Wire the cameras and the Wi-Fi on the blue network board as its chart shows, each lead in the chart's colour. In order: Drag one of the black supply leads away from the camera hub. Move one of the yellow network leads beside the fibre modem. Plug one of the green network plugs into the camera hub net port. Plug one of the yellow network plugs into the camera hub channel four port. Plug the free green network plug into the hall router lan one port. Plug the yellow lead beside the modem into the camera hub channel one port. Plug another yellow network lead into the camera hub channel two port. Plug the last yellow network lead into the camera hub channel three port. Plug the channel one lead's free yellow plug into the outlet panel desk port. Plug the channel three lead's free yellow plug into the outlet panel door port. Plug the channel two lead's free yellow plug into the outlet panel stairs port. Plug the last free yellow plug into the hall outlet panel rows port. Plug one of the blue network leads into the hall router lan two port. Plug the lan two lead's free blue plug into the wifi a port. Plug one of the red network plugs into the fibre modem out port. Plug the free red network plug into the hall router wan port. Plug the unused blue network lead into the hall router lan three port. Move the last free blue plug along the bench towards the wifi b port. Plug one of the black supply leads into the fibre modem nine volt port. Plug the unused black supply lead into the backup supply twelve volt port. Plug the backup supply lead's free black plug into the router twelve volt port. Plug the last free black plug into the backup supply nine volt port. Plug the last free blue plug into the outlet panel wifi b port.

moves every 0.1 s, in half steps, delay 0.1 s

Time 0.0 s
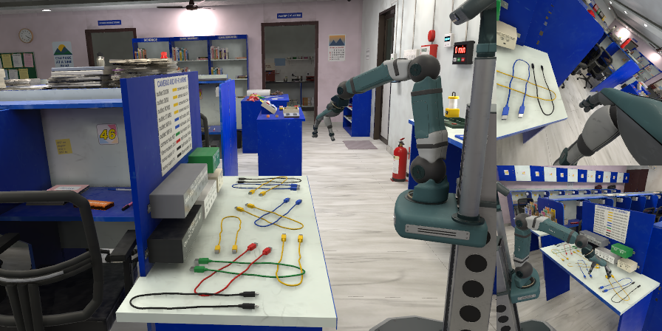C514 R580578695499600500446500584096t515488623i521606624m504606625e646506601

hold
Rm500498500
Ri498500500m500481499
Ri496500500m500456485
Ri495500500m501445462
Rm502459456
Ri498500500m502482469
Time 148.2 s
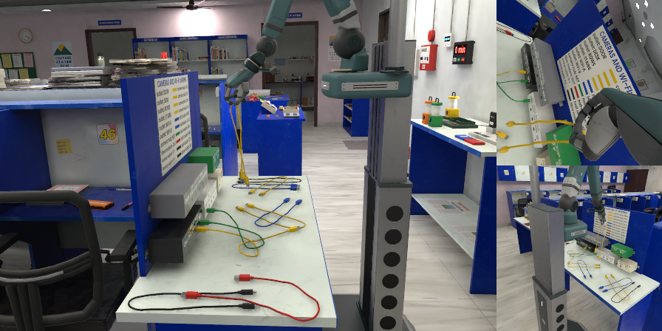C514 R486534622488597523410500456000t518539606i520552608m507544567e556404631

R499500484496502496500
R499500462489504493500
R498500432483508487500
R496500408479512481500t500504498
R497500390476516478500i500496498m500501499
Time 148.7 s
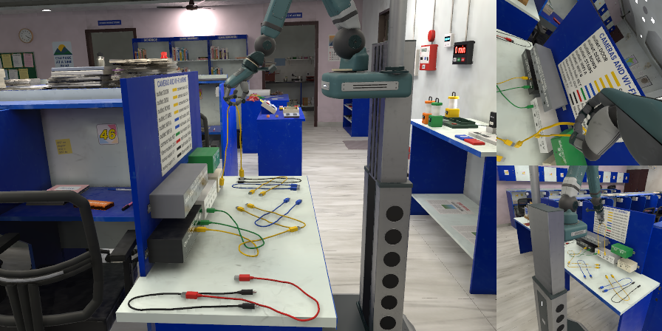C514 R486534612496599515408502460000t518539606i520552608m507544567e555405627

R498500382476518476500t500505498i500496497m500501498
R498500378478520475500i501495497
R500500376480522473500t501506497m500500497
R500500374482524473500i501494496
R500500376484526475500
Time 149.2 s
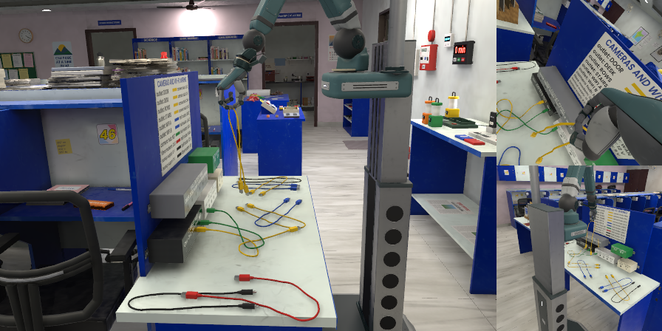C514 R486534582519598495405517475000t518539607i520552608m507545564e551409616

R500500376488526475500m500501499
R500500378490528475500
R500500378492530476500
R500500378494532476500
R500500380496532476500
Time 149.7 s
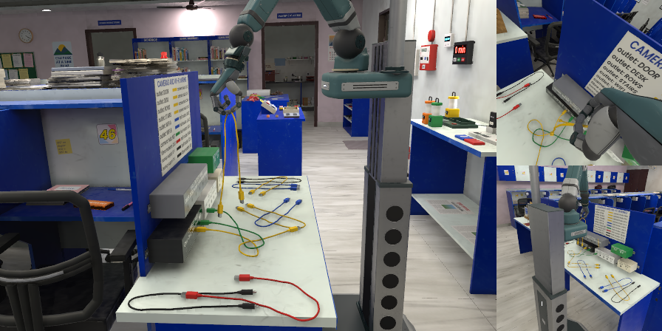C514 R486534550537590480407537496000t517539607i519552608m507545563e545418601

R500500382499532478500
R496508386501530482500
R491520392501526486500
R480544407501518490500
R471564420t501506496
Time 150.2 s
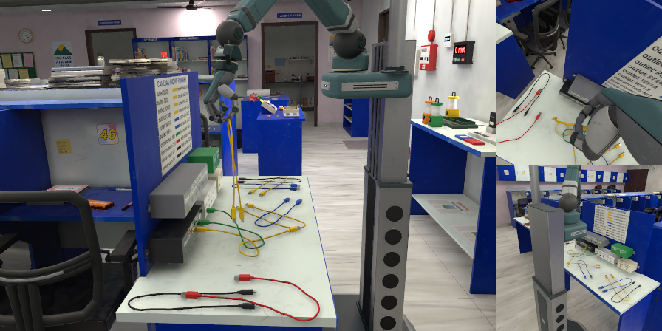C514 R484537521546583469417553520000t517539607i519552608m507545563e539435585

R467578432
R474580442
R499572456498496502500
R524560472498494502500
R549548487498492502500
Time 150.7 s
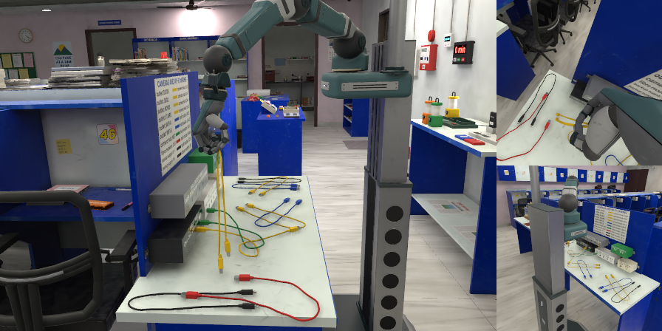C514 R479554506547583470419554521000t517539606i519552608m507545563e535455577

R566542496498490502500t501505498i501496498
R574540497500490500500t501503498i501497498m500499501
R576540497500490500500m500499502
R572544499500490500500m500499503
R568548500500490500500
